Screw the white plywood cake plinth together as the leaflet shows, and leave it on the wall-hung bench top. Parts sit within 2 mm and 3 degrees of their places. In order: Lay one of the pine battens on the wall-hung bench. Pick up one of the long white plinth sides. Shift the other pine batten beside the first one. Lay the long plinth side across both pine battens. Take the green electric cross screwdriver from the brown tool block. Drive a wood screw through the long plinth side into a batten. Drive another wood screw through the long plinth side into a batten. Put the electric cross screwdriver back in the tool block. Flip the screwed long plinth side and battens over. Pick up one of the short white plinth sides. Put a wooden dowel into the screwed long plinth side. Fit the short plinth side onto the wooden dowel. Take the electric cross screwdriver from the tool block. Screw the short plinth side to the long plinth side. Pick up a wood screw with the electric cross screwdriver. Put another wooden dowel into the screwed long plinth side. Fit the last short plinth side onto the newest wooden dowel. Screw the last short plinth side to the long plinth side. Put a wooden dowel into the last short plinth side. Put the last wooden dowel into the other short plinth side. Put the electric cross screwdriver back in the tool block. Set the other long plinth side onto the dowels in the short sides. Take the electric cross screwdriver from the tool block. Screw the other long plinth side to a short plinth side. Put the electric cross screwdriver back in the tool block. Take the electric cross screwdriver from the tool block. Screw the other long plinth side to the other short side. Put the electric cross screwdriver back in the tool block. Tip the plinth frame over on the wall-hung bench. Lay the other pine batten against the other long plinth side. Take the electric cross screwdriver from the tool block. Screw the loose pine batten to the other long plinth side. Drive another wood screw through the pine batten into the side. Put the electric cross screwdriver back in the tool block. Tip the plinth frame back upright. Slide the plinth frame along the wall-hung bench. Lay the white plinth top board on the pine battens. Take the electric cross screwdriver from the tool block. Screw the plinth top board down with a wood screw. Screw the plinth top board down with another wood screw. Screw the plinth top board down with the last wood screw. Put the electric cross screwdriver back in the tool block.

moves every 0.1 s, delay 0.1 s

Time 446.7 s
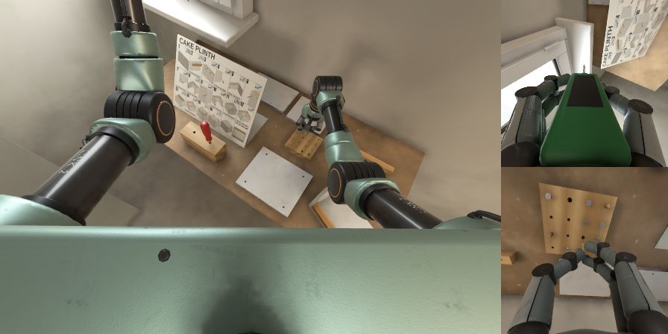C565 R557675375499600507409496541000t500492645i512508647m488503646e558609291 L452563407502573569447559439035t500526645i512474646m488474646e449580313

hold
hold
hold
hold
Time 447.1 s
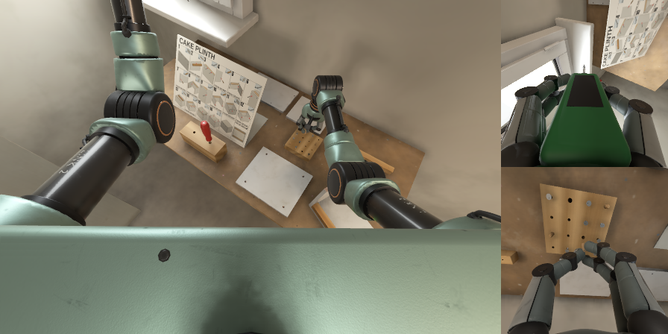C565 R557675375499600507409496541000t500492645i512508647m488503646e558609291 L452563407502573569447559439035t500526645i512474646m488474646e449580313

hold
hold
hold
hold
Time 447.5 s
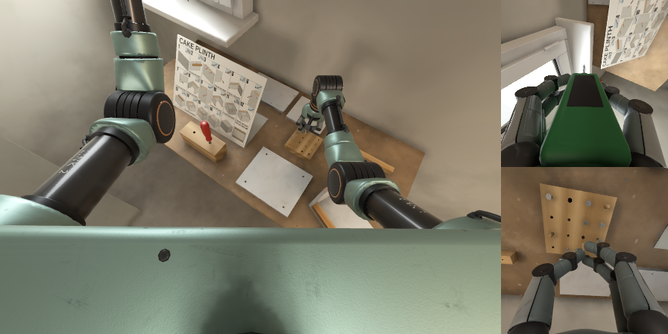C565 R557675375499600507409496541000t500492645i512508647m488503646e558609291 L452563407502573569447559439035t500526645i512474646m488474646e449580313

hold
hold
R506493501
R513486504501500500500
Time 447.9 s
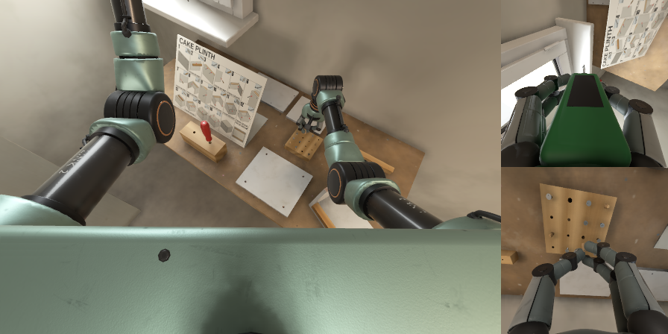C565 R557675375499600507409496541000t500492645i512508647m488503646e558609291 L452563407502573569447559439035t500526645i512474646m488474646e449580313

R521478508502500500500
R526473510502500501500
R530469511502500500500
R530470510502500500500
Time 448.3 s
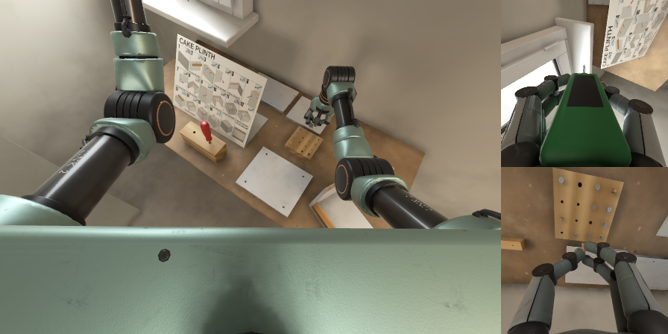C565 R566666379499600509409495541000t500492645i512508647m488503646e565606294 L452563407503573569447559439035t500526645i512474646m488474646e449580313

R527473510
R522478507501500500500
R514484504
R509488503
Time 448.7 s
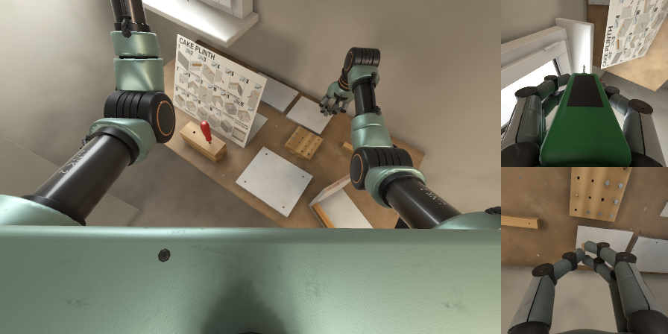C565 R576656383499599511409494541000t500492645i512508647m488503646e570602297 L452563407502573569447559439035t500526645i512474646m488474646e448580313

R505494500
R502497499
hold
R499498499501500500500
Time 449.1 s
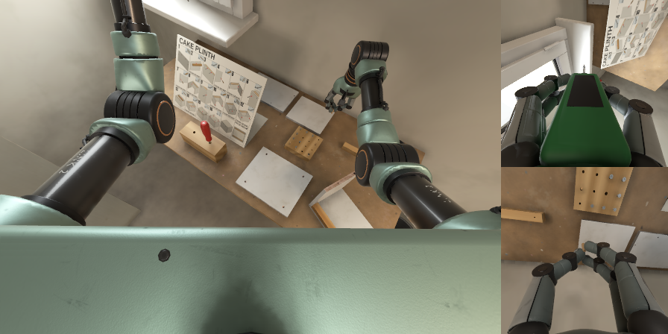C565 R579654384499599511409494541000t500492645i512508647m488503646e571601298 L452563407502573569447559439035t500526645i512474646m488474646e449580313

R499499498
hold
hold
hold
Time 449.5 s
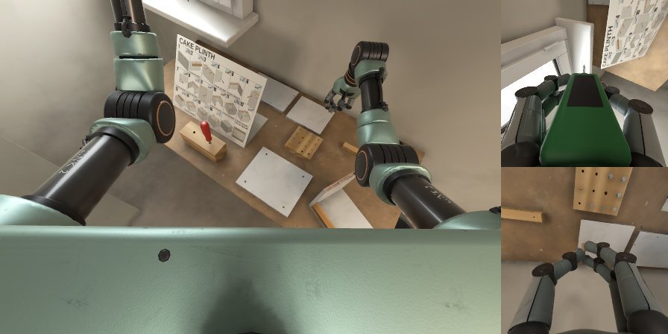C565 R578654384499599512409494541000t500492645i512508647m488503646e571601297 L452563407502573569447559439035t500526645i512474646m488474646e449580313

hold
B499500495
B496501482
B492501466
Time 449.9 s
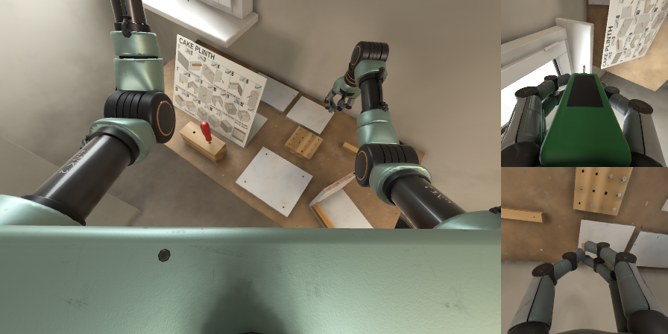C565 R578654384499599512409494541000t500492645i512508647m488503646e572601297 L452563407503573569447559439035t500526645i512474646m488474646e449580313

B488502453
B485502441
B484503433
B483503429
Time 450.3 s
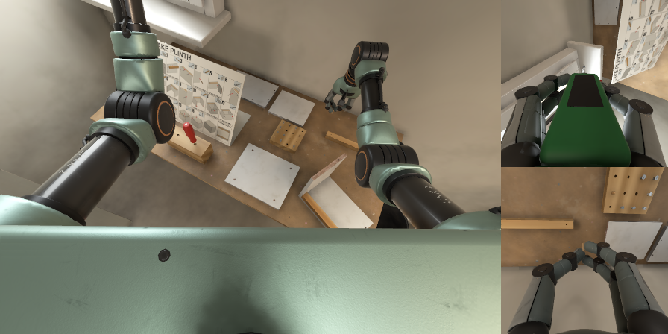C565 R578654384499599512409494541000t500492645i512508647m488503646e572601297 L452563406503573569447559439035t500526645i512474646m488474646e449580312

B483503428
B484502434
B486502443
B489502452
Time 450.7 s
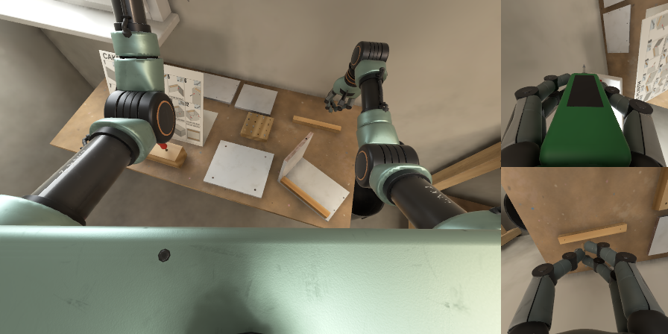C565 R578654384498599512409494541000t500492645i512508647m488503646e571601298 L452563407502573569447559439035t500526645i512474646m488474646e448580313

B492502466
B496501484
hold
hold
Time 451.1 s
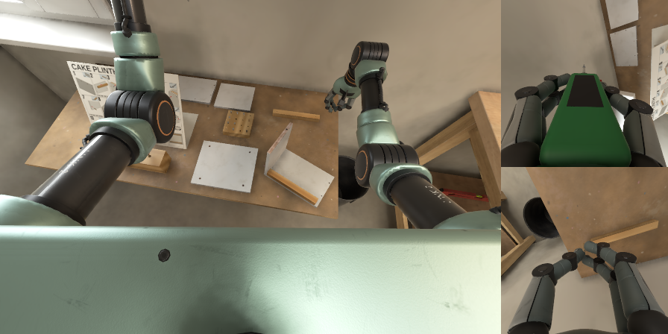C565 R578654384498599512409494541000t500492645i512508647m488503646e571601298 L452563407502573569447559439035t500526645i512474646m488474646e448580314

hold
hold
hold
hold
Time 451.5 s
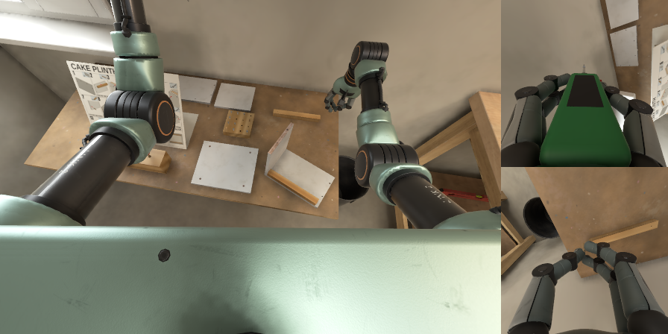C565 R578654384499599512409494541000t500492645i512508647m488503646e572601297 L452563407502573568447559439035t500526645i512474646m488474646e449580313

hold
hold
hold
hold
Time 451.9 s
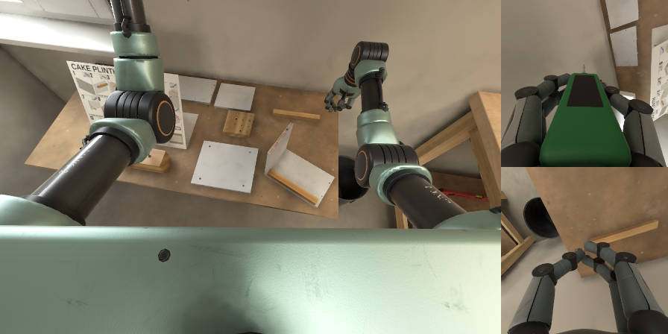C565 R578654384499599512409494541000t500492645i512508647m488503646e571601297 L452563407502573569447559439035t500526645i512474646m488474646e449580313

hold
R500502490500499500500
R500506481500498500500
R500512471500496500500
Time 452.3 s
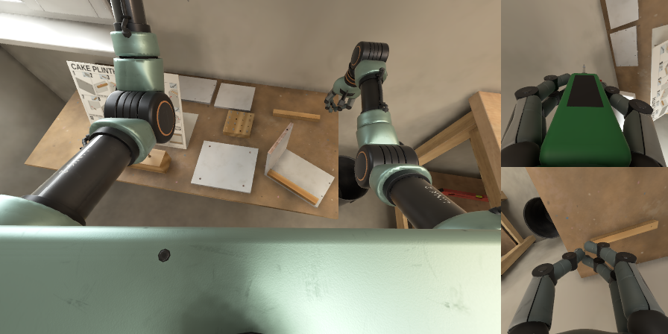C565 R578655382499599511409494540000t500492645i512508647m488503646e572604294 L452563407502573569447559439035t500526645i512474646m488474646e449580313

R500515464500495500500
R500519457500494500500
R500521453500494500500
R500523450500493501500
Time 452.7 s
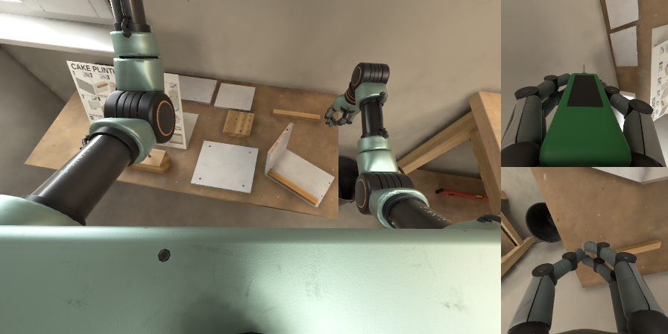C565 R578662366498599512406494533000t500492645i512508647m488503646e575616278 L452563407503573569447559439035t500526645i512474646m488474646e449580313

R500522450500493501500
R501521452500494500500
R500519456500494500500
R500517461500495500500
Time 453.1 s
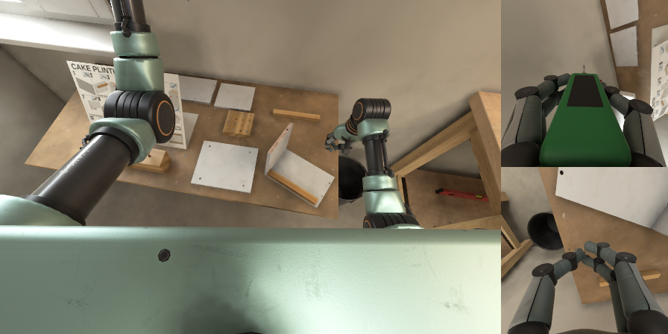C565 R579671346497599512403494524000t500492645i512508647m488503646e579623258 L452563407502573569447559439035t500526645i512474646m488474646e448580313

R499516464499495500500
R500513470499496500500
R500512473500496500500
R500509478500497500500
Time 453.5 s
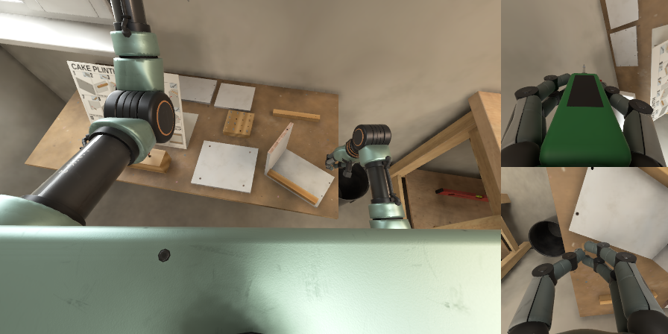C565 R579678334496599511402494518000t500492645i512508647m488503646e582624247 L452563407502573569447559439035t500526645i512474646m488474646e448580313

R500507483500498501500
R500505488
R500503491500499500500
hold
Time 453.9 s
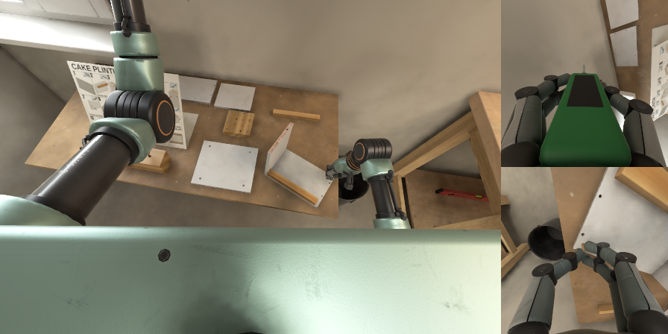C565 R579681326495599511401493515000t500492645i512508647m488503646e584624240 L452563407502573569447559439035t500526645i512474646m488474646e448580314

hold
hold
hold
hold
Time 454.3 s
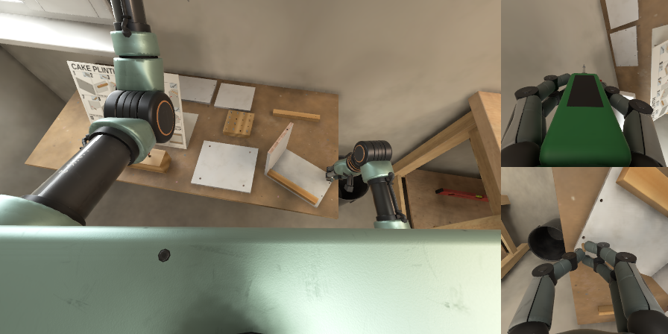C565 R579682325495599511401493514000t500492645i512508647m488503646e584624239 L452563407502573569447559439035t500526645i512474646m488474646e448580313

hold
hold
hold
hold
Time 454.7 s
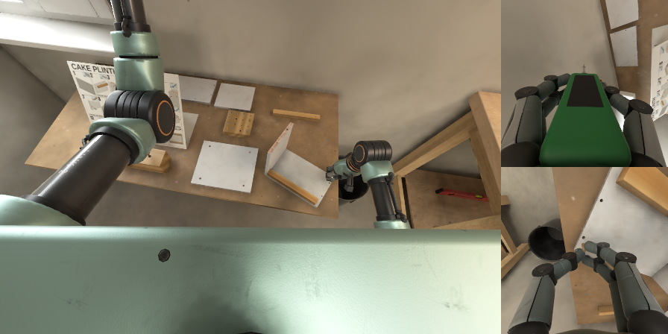C565 R579682325495599511401493514000t500492645i512508647m488503646e584624239 L452563407502573569447559439035t500526645i512474646m488474646e448580313

hold
hold
hold
hold
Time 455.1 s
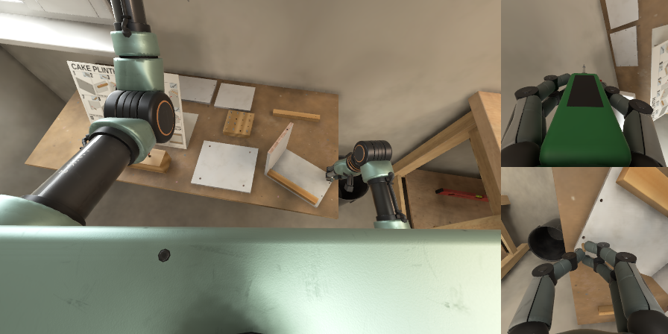C565 R579682325495599511401493514000t500492645i512508647m488503646e584624239 L452563407502573569447559439035t500526645i512474646m488474646e448580313

hold
R499500498499500500500
R499502498498500501500
R500503498498500502500
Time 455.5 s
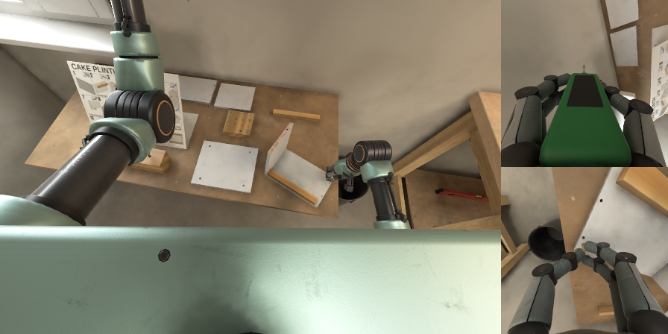C565 R578682325495599510401493514000t500492645i512508647m488503646e583624240 L452563407502573569447559439035t500526645i512474646m488474646e448580313

R500504498497500503500
R499505499497500502500
R499505499498500501500
R499504499499500501500
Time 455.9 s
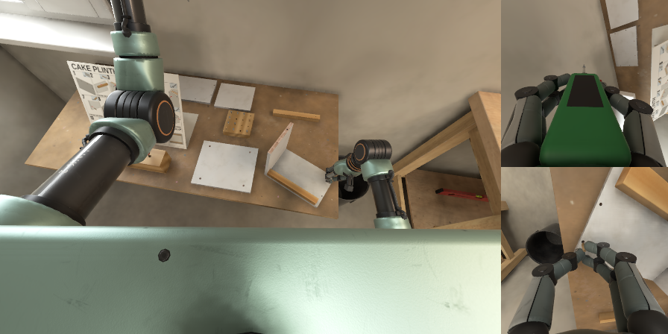C565 R578684325492599506401491514000t500492645i512508647m488503646e583624242 L452563407502573569447559439035t500526645i512474646m488474646e448580313

R500503499
hold
hold
R500500499
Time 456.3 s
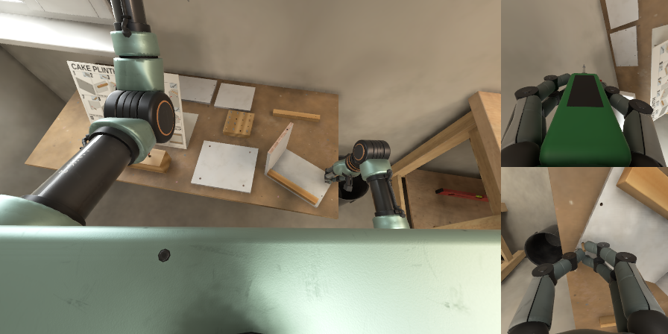C565 R578686325491599505402490514000t500492645i512508647m488503646e584624242 L452563407502573569447559439035t500526645i512474646m488474646e448580313

hold
R499500499
R499500499
R500501499
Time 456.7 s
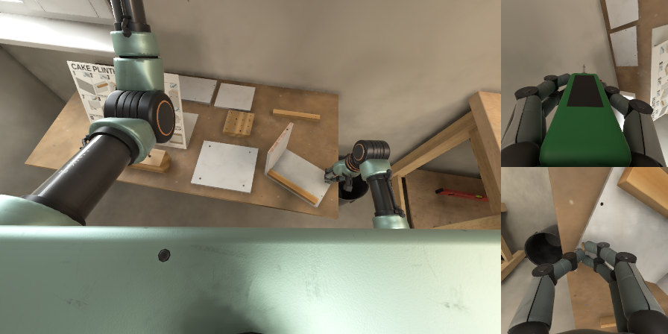C565 R578686325491599505402490514000t500492645i512508647m488503646e583624242 L452563407502573569447559439035t500526645i512474646m488474646e448580313

hold
R500500499
R500500500
R499501499
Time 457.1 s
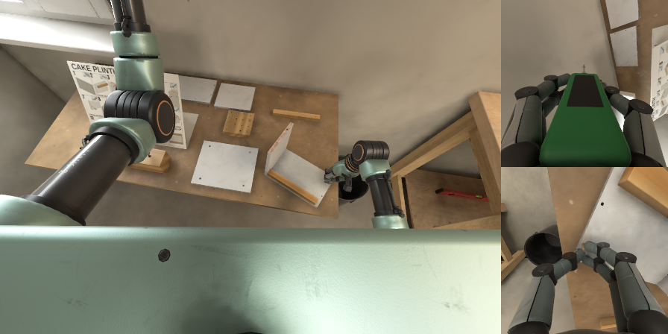C565 R578687325491599505402490514000t500492645i512508647m488503646e583624242 L452563407502573569447559439035t500526645i512474646m488474646e448580313

hold
R500500499
Rt500502499
Rt500501500m500499500
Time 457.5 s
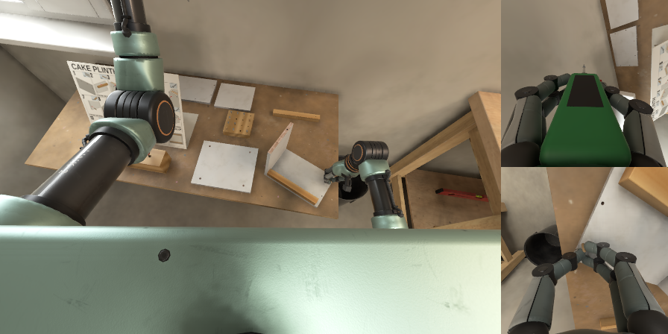C565 R578687325491599505402490514000t500492645i512508646m488503646e583624242 L452563407502573569447559439035t500526645i512474646m488474646e448580313

hold
Ri500496499
hold
hold
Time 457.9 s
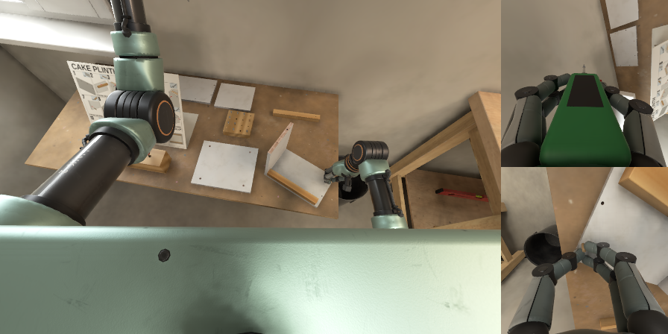C565 R578687325491599505402490514000t500492645i512507646m488503646e583624242 L452563407502573569447559439035t500526645i512474646m488474646e449580313

hold
hold
hold
hold
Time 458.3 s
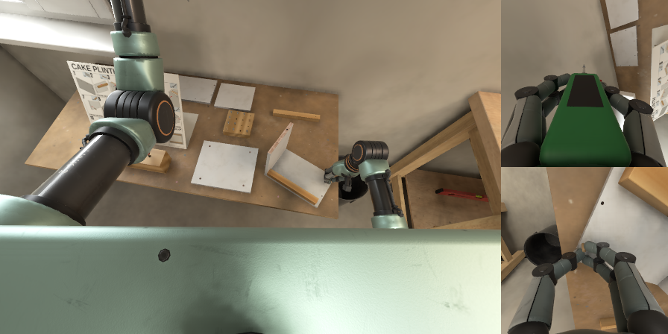C565 R578687325491599505402490514000t500492645i512507647m488503646e583624242 L452563407502573569447559439035t500526645i512474646m488474646e449580313

Rt500502499i500496498
hold
hold
hold
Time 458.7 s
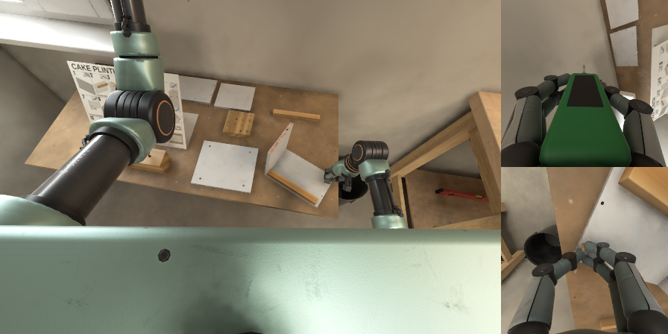C565 R578687325491599505402490514000t500492645i512507646m488503646e583624242 L452563407502573569447559439035t500526645i512474646m488474646e449580313

hold
Rt500503499
hold
hold
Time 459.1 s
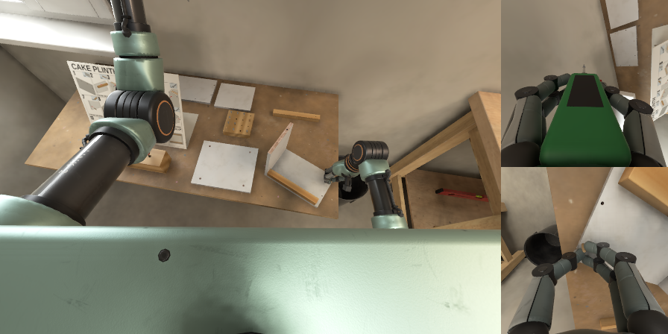C565 R578687325491599505402490514000t500492645i512507646m488503646e583624242 L452563407502573569447559439035t500526645i512474646m488474646e449580313

hold
hold
hold
hold
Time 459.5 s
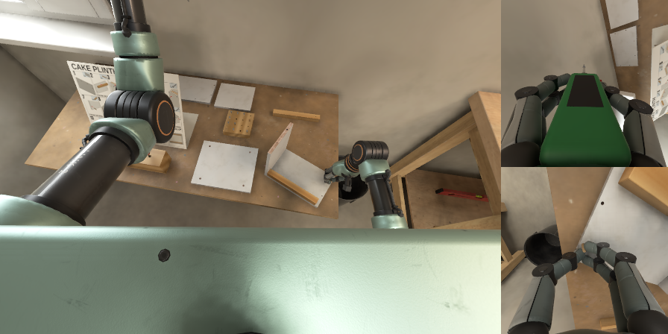C565 R578687325491599505402490514000t500492645i512507646m488503646e583624242 L452563407502573569447559439035t500526645i512474646m488474646e448580313

hold
hold
hold
hold
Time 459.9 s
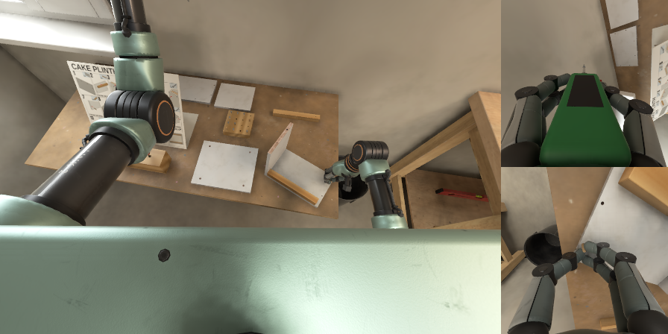C565 R578687325491599505402490514000t500492645i512507646m488503646e583624242 L452563407502573569447559439035t500526645i512474646m488474646e448580313

hold
hold
hold
hold
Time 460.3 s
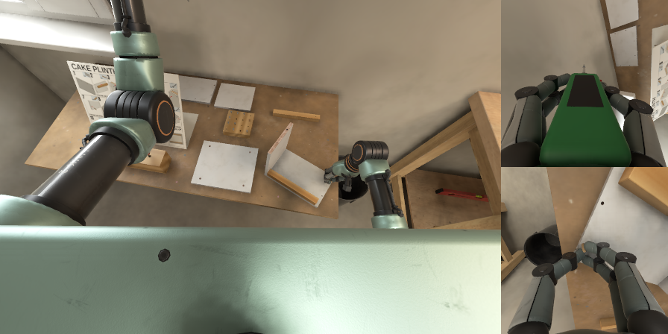C565 R578687325491599505402490514000t500492645i512507646m488503646e583624242 L452563407502573569447559439035t500526645i512474646m488474646e448580313

hold
hold
hold
hold
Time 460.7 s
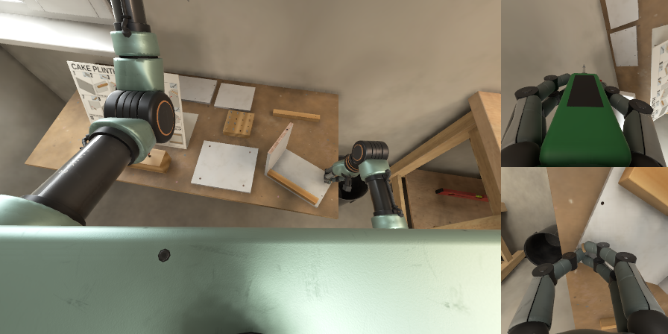C565 R578687325491599505402490514000t500492645i512507646m488503646e583624242 L452563407502573569447559439035t500526645i512474646m488474646e448580313

hold
hold
hold
hold
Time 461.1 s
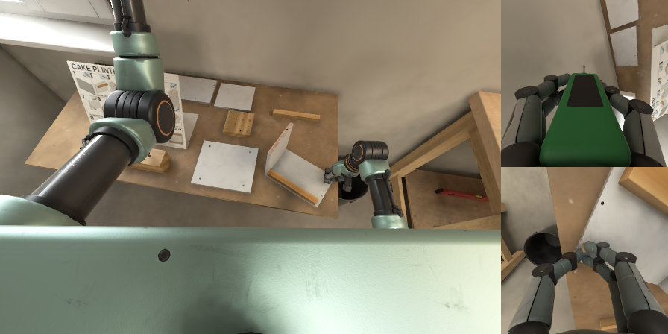C565 R578687325491599505402490514000t500492645i512507646m488503646e583624242 L452563407502573569447559439035t500526645i512474646m488474646e448580313

hold
hold
hold
Rt500501499i500498499
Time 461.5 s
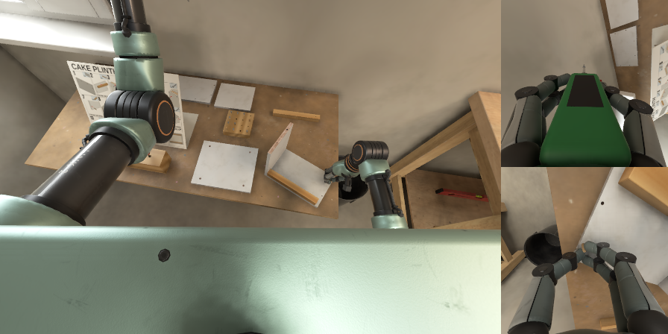C565 R578687325491599505402490514000t500492645i512507646m488503646e583624242 L452563407502573569447559439035t500526645i512474646m488474646e448580313

Rt500499500i500501500m500501500
Rt500498500i500502500m500502500
Rt500497500i500503500m500503500
Rt500496500i500504500m500505500
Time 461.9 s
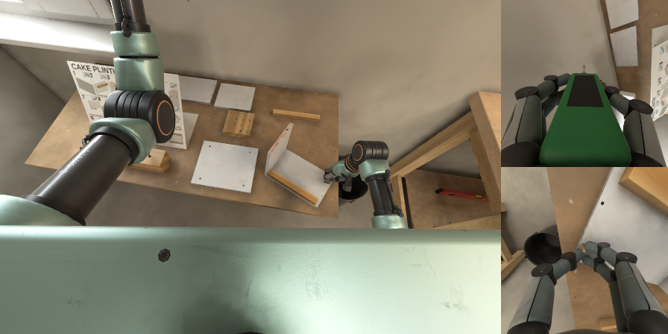C565 R578687325491599505402490514000t500491645i512509647m488503646e583624242 L452563407502573569447559439035t500526645i512474646m488474646e448580313

Rt500492500i500508500m500512500
Rt500492500m500512500
Rm500510501
Ri500503500
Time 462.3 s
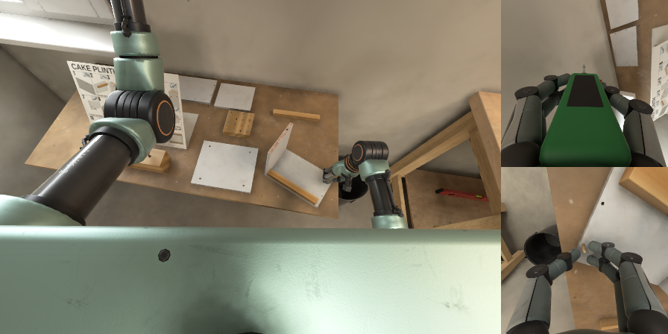C565 R578688325491599505402490514013t500484645i512515646m488513646e583624242 L452563407502573569447559439035t500526645i512474646m488474646e448580313

hold
Rm500501500
hold
hold
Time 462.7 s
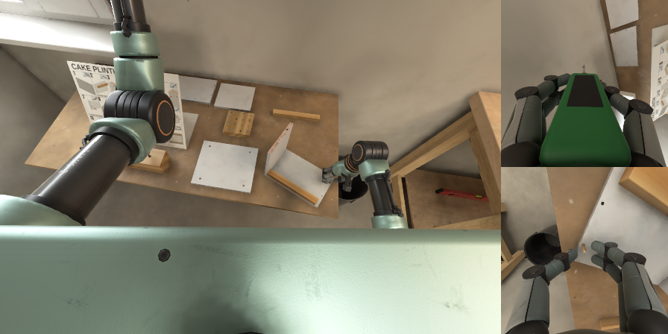C565 R578688325491599505402490514020t500481645i512518647m488518647e583624242 L452563407502573569447559439035t500526645i512474646m488474646e448580313

hold
hold
R499494499
R499489498
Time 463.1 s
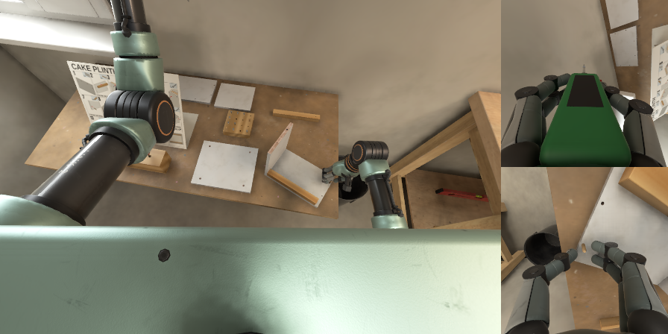C565 R578687325491599505402490514020t500481645i512518647m488518647e583624242 L452563407502573569447559439035t500526645i512474646m488474646e448580313

R497487498
R494488497
R489492497
R488497497
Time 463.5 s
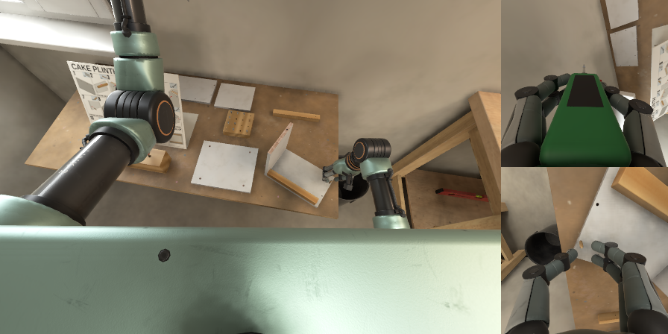C565 R577683325491599505402490514020t500481645i512518647m488518647e583624242 L452563407502573569447559439035t500526645i512474646m488474646e448580313

R491501498
R496504498
R499504498
R500502499
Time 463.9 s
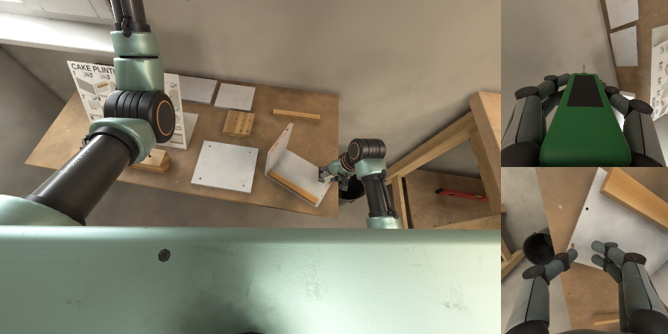C565 R574683324491599505402490514020t500481645i512518647m488518647e580625241 L452563407502573569447559439035t500526645i512474646m488474646e449580313

R500503499
R500505499t500499501
R499506499t500498501
R499506499
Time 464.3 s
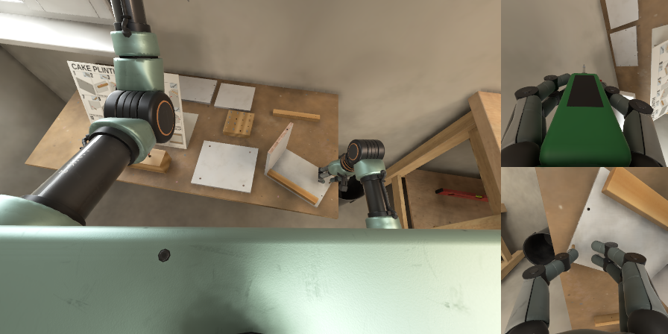C565 R574684324491599505401491514019t500482645i512518647m488518647e580625242 L452563407502573569447559439035t500526645i512474646m488474646e449580314

Rt500497502
hold
Rt500496502
Rt500496502
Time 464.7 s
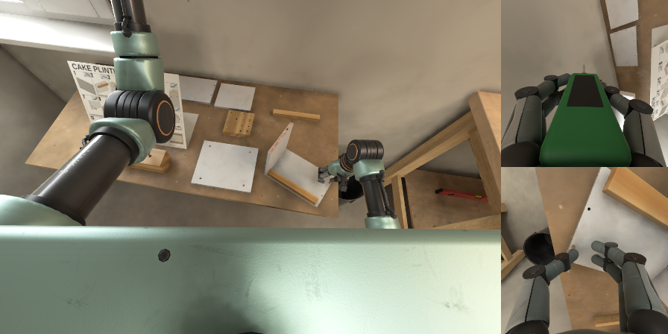C565 R574685325492600505401491514018t500483644i512518647m488518647e579625242 L452563407503573569447559439035t500526645i512474646m488474646e449580314

Rt500495503
hold
Rt500495503
Rt500494502
